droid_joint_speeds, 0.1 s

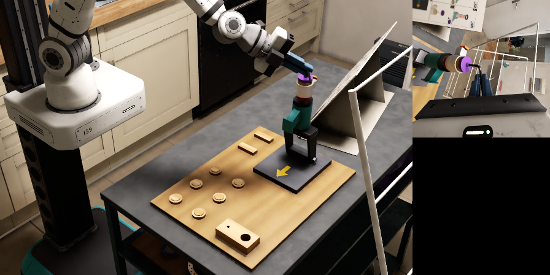R joints -22 23 110 133 18 -52, 662 303 339, 69 53 -49, 38 31 87, 4. Torso joints 568. Base. Camera 1266 -724 969, -55 60 -58, 74 67 -2

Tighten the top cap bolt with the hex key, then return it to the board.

[-0.08, -0.02, 0.00, 0.63, -0.19, -0.45, 1.00, 0.000, 0.000, 0.000, 0.00]
